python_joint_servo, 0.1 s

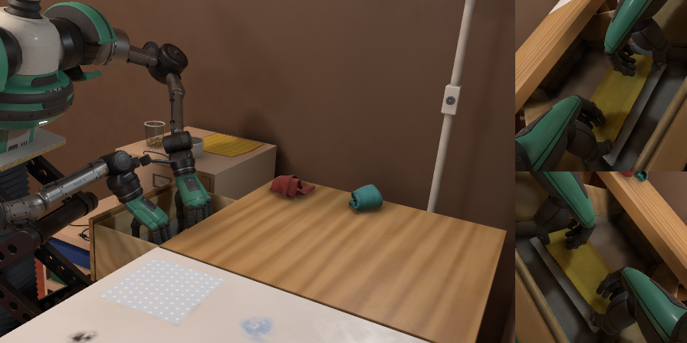R joints 34 24 -69 115 3 -86 63, 360 24 67, -15 -2 -99, 97 17 -15, 32, tips 15 23 124, 21 70 125, 4 70 125, -13 71 121, -28 73 109. L joints 76 66 -105 121 37 -40 41, 394 169 64, -13 9 -99, -79 59 16, 32, tips 14 -23 125, 21 -70 125, 4 -70 126, -12 -71 122, -27 -72 109. Torso joints 166. Base. Camera 873 -1017 670, -23 92 -33, 96 26 7
right.servo_j([0.592, 0.418, -1.211, 2.013, 0.051, -1.503, 1.094])
right.gripper.move(0.032)
right.move_thumb(0.015, 0.023, 0.124)
right.move_index(0.021, 0.070, 0.125)
right.move_middle(0.004, 0.070, 0.125)
right.move_ring(-0.013, 0.071, 0.121)
right.move_little(-0.028, 0.073, 0.109)
left.servo_j([1.322, 1.144, -1.830, 2.116, 0.642, -0.706, 0.720])
left.gripper.move(0.032)
left.move_thumb(0.014, -0.023, 0.125)
left.move_index(0.021, -0.070, 0.125)
left.move_middle(0.004, -0.070, 0.126)
left.move_ring(-0.012, -0.071, 0.122)
left.move_little(-0.027, -0.072, 0.109)
torso.move(0.166)
base.move(0.000, 0.000, 0.000)

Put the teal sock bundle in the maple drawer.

right.servo_j([0.597, 0.418, -1.201, 2.043, 0.058, -1.533, 1.087])
right.gripper.move(0.033)
right.move_middle(0.004, 0.071, 0.125)
left.servo_j([1.341, 1.164, -1.821, 2.143, 0.668, -0.722, 0.702])
left.gripper.move(0.033)
left.move_thumb(0.015, -0.023, 0.125)
left.move_index(0.021, -0.071, 0.125)
left.move_middle(0.004, -0.071, 0.126)
left.move_ring(-0.012, -0.072, 0.122)
left.move_little(-0.028, -0.073, 0.109)
